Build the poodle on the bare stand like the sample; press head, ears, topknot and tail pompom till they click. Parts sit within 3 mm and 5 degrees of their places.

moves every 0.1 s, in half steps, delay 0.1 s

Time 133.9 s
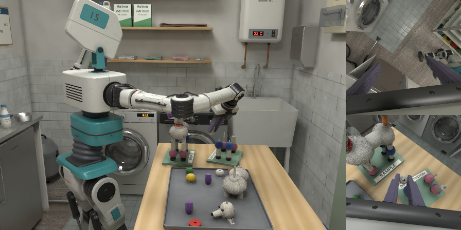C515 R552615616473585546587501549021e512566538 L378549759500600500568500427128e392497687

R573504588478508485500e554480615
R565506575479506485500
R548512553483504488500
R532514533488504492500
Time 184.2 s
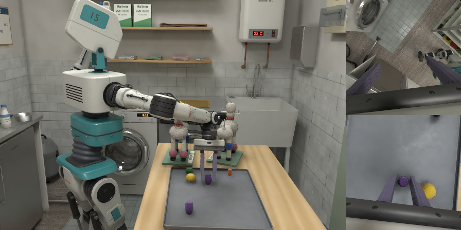C515 R537650542498594465400500506036e490562514 L377549759500600500568500427128e392498687

R500500500500500500480
hold
hold
hold
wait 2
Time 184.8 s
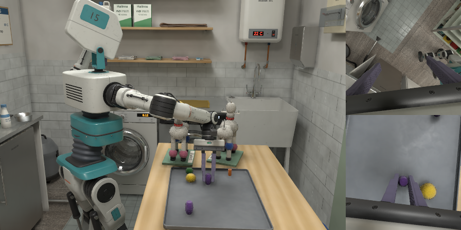C515 R537650542498594465400500506026e490562514 L377549759500600500568500427128e392498687

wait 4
R500474500e492504493
R500450500
R503440503502500501500
R510442509504498501500
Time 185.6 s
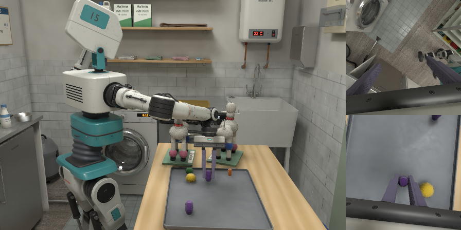C515 R537643542498594466400500506026e488562512 L377549759500600500568500427128e392498687

R525450527506492500500
R545458550511486499500
R564458570515480500500
R577454583516476501500
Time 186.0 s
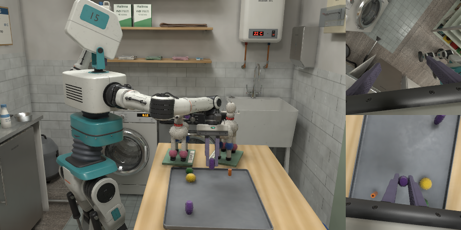C515 R544632550500596472400500498026e494564516 L377549759500600500568500427128e392498687

R582450586515472500500
R583448584513470500500
R582444580510468501500
R582438578508466500500e560496584 Le501500498
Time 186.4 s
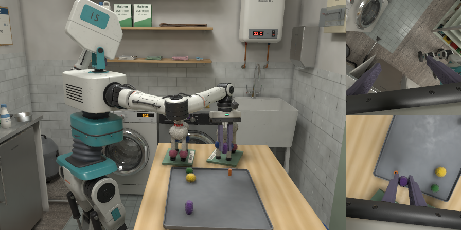C515 R562621569503599483403499477026e508567531 L377549759500600500568500427128e392498687

R581434578504464499500e553484592
R577430576501460498500
R565430581497458497500
R552426588494456494500
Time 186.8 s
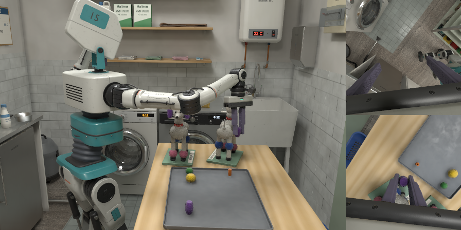C515 R578606586505599488413499450026e519562554 L377549759500600500568500427128e392498687

R538424594492454491500
R526426598491452489500
R513428600490450486500
R504434600490450484500
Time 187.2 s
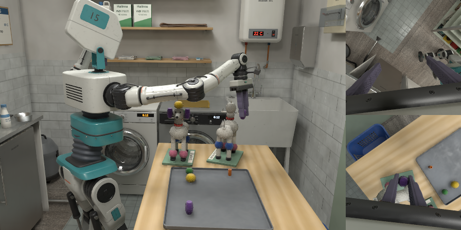C515 R585590607516598486436499423026e521553575 L377549759500600500568500427128e392498687

R501450590492456485500
R501470576495464488500
R500496552497474491500
R501514530498482493500
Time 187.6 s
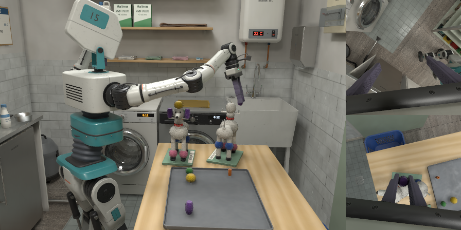C515 R585581625530595487462499407026e520549583 L377549759500600500568500427128e392498687

R500514513501490498500
hold
R500500500
hold
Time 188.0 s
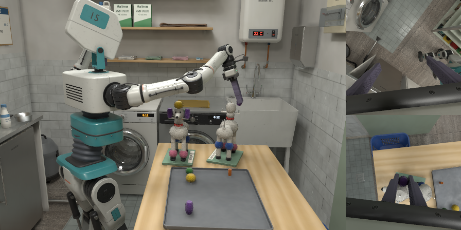C515 R586583628532594489468500405026e521551582 L377549759500600500568500427128e392498687

R500502500
R502516501498500499500
R503528499
R501530498
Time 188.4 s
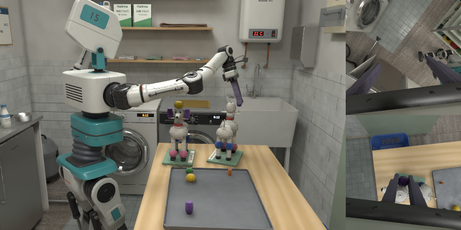C515 R586586628533594488468499405026e521552582 L377549759500600500568500427128e392498687

R501524498
R500518500
R499518502
R500520500
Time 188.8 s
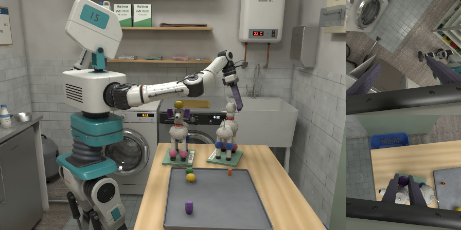C515 R586591628533594488468499405026e522555580 L377549759500600500568500427128e392498687

R500518500
R500510500
hold
hold
hold
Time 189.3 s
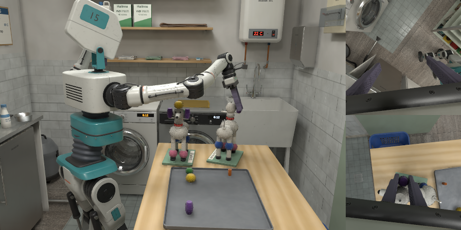C515 R586593628533594488468499405026e522556579 L377549759500600500568500427128e392498687

hold
R501502498501502498510
R501500498
R500500500500500500500
R502500501
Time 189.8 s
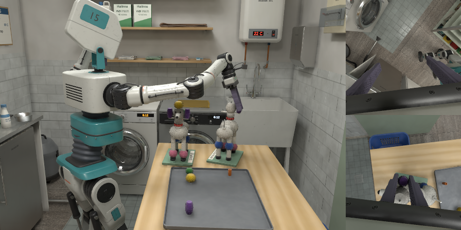C515 R586593628533594488467500406036e522556579 L377549759500600500568500427128e392498687

hold
R500494500
R500472500
R500450500500498500500
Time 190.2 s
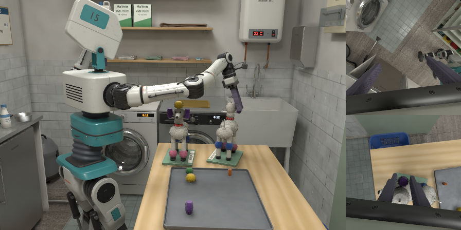C515 R586591628533594488468500405036e522555580 L378549759500600500568500427128e392498687

R497434497500490500500
R497430489499480502500
R497448468499472502500
R496474446499466502500
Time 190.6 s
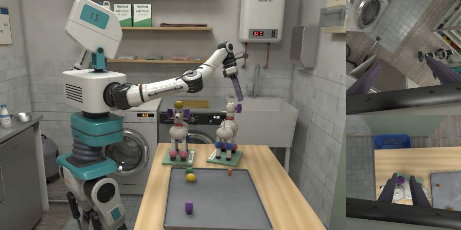C515 R585577625533594493481499402036e521549578 L377549759500600500568500427128e392498687

R495504421501458503500
R492526403501448504500
R489546394498444506500
R485554393498442506500
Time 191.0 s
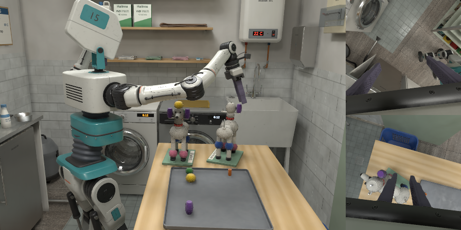C515 R584582605532595505517499402036e518556554 L378549759500600500568500427128e392498687

R479560393499442504500
R471560392499442504500
R458562395499444504500
R448560400499444504500
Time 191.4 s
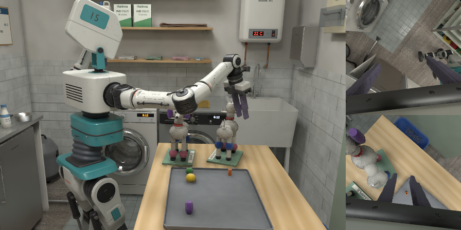C515 R577595582525595516557499418036e507563530 L378549759500600500568500427128e392498687

R437558405499446504500
R427556410499448502500e418512422
R417556417499450502500e413516431
R409554421499450502500e410516440 Le498498499
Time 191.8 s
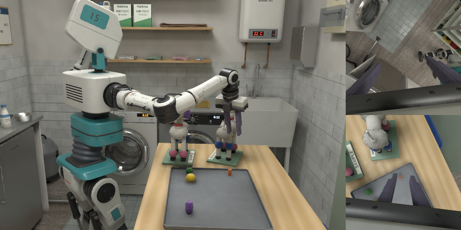C515 R562607562516596524585499447036e488566512 L378549759500600500568500427128e392499688

R407550423499452502500e409514450
R407548423499454502500e408514459
R411548418499456502500e411518468
R414544412502456501500e417516476
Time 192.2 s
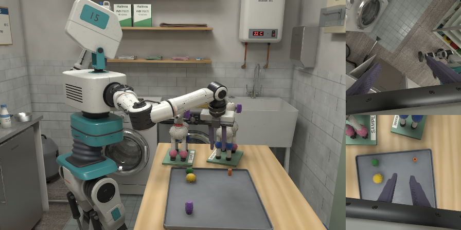C515 R542618545507596528598499479036e467570503 L377549759500600500568500427128e392498687

R421540404502456501500e426512483
R428538396501458503500e440510490
R440534391501460503500e456506495
R448532385502462501500e468490496
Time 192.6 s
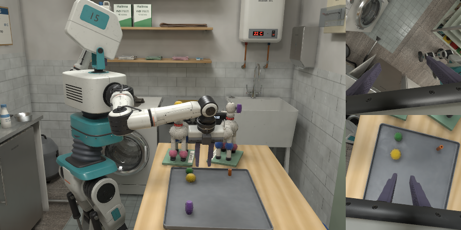C515 R526627522497595531600500510036e453573500 L377549759500600500568500427128e392498687

R453528381502464501500e484478497
R459526382501466503500e503466499
R466528393501468503500e518470502
R474530410500474500500
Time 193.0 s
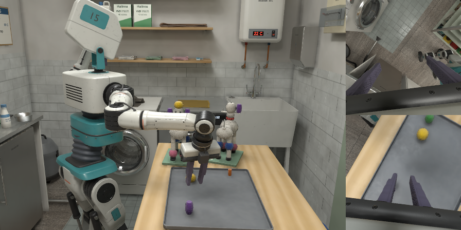C515 R517633497489594532594500534036e453567500 L377549759500600500568500427128e392498687

R482530438500480500500
R489528461499486502500
R497518482
hold
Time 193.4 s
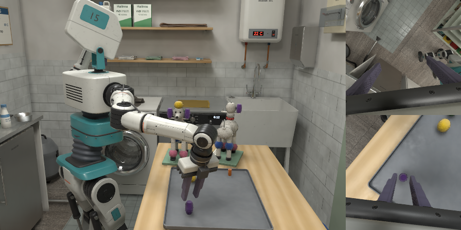C515 R514638488485594531590500544036e457568500 L378549759500600500568500427128e392498687

hold
hold
R503516503
R505534504
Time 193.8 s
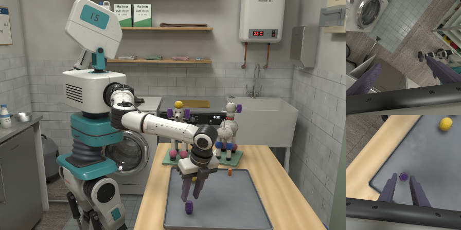C515 R514640488485594530590500544036e457568500 L377549759500600500568500427128e392498687

R503546503
R502548501
R500540500
R500528500
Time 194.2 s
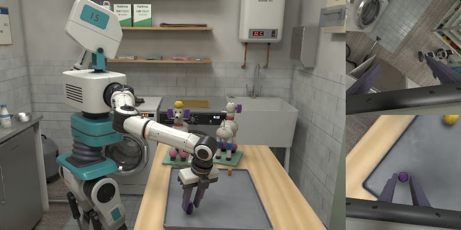C515 R514649488485594531590500544036e459572501 L378549759500600500568500427128e392498687

R500514500499500497500
hold
hold
R500500500500500500480
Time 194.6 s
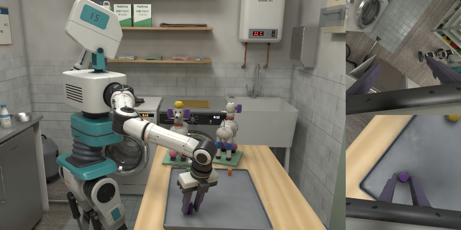C515 R514651488486594530590500544036e458572501 L377549759500600500568500427128e392498687

hold
hold
hold
hold
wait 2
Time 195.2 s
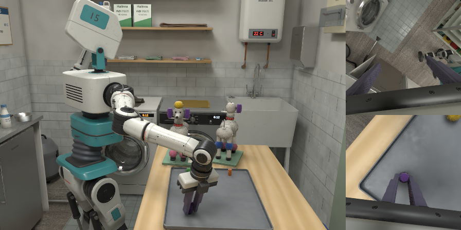C515 R514651488486594530590499544025e458572501 L377549759500600500568500427128e392498687

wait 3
R498474499
R500448500e492486498
R503440505
R510446514498502499500
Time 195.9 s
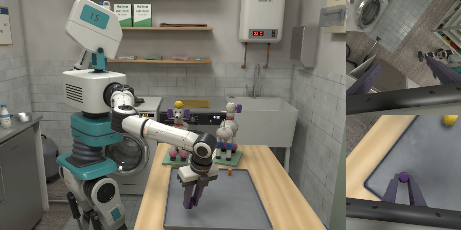C515 R515642489486594530590499544025e457570500 L377549759500600500568500427128e392498687

R529460536496508499500
R547474559492514498500
R565480581490518497500e513496504
R575482595489522495500e524500503
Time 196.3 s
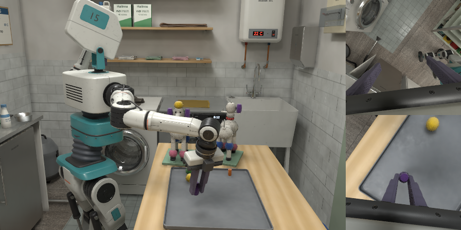C515 R524635500490596525594500535025e458567500 L377549759500600500568500427128e392498687

R577484602489526495500e535496509
R572482604489530496500e545494510
R564474610490532497500
R553468613492532498500
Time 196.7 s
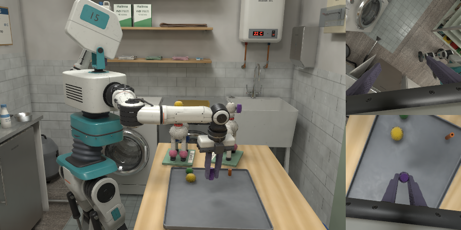C515 R540631524497598518599500515025e467565502 L378549759500600500568500427128e392498687

R539462615494534498500
R528456618494536498500e552496521
R517450619496540501500e555504524
R507446618497542501500
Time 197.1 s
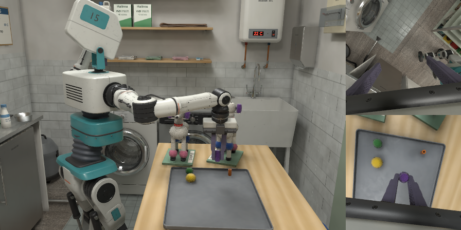C515 R546621549502599513599499488025e478564507 L377549759500600500568500427128e392498687

R502442616500544500500
R498442615502544501500
R500440615503546499500
R504440614505550497500
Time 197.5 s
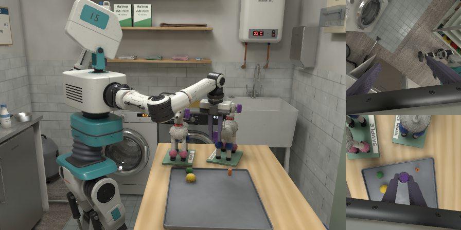C515 R546608574507599511590499456025e492564515 L377549759500600500568500427128e392498687

R510438614505552497500
R517438614506552495500
R525440615506554494500e573492594
R530440612507556492500e565482600
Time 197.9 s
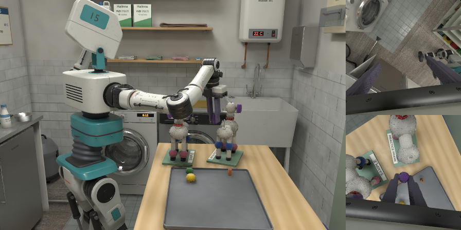C515 R550595599514598511566498425025e509564534 L378549759500600500568500427128e392498687

R535440609507558490500e556472608
R537444608507560490500e542458605
R539450604505558489500e529442603
R539460596504554487500e514436595
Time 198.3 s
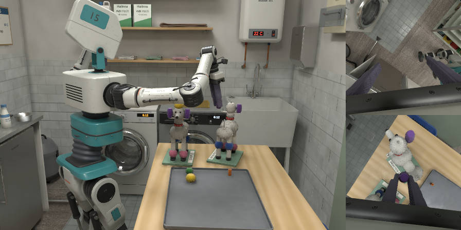C515 R558583623524597506528499404025e519555557 L378549759500600500568500427128e392498687

R534482580502546488500e503446576
R527502561501538490500e501464565
R518520535502530492500
R510530516502520494500
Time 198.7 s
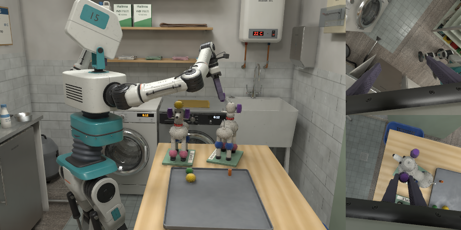C515 R563582637532595498498498400025e520547572 L377549759500600500568500427128e392498687

R503522505501510496500
hold
hold
hold
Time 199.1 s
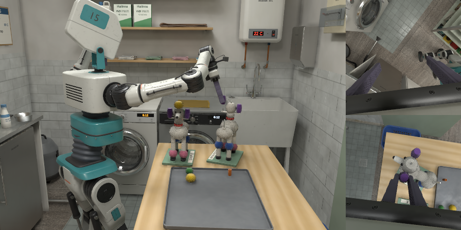C515 R564584637534594497493499400025e520548572 L377549759500600500568500427128e392498687

R501514496501500503500
R502528494
R501528496499500502500
R501522498
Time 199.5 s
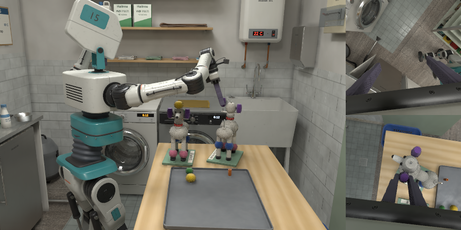C515 R564589637533594497493499400025e521550571 L378549759500600500568500427128e392498687

R500520500
R500518500
R500518500
R500518500
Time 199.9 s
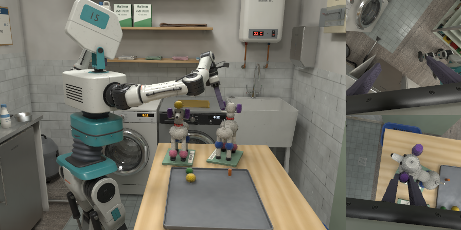C515 R564593637533595497493499400025e521551570 L377549759500600500568500427128e392498687

R500512500
hold
hold
R500502500499500502511
hold
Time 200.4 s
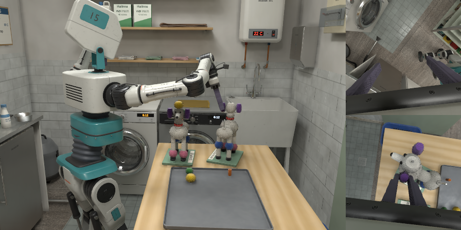C515 R564594637533594497493499400025e521552570 L377549759500600500568500427128e392498687

hold
R500500500
hold
R500492500
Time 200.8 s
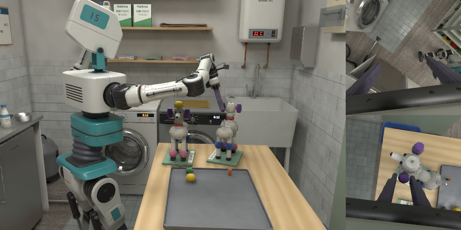C515 R564594637532595497493499400036e521552570 L378549759500600500568500427128e392498687

R500472500
R500450500500498500537
R502434501500492500500
R504432501502482501500
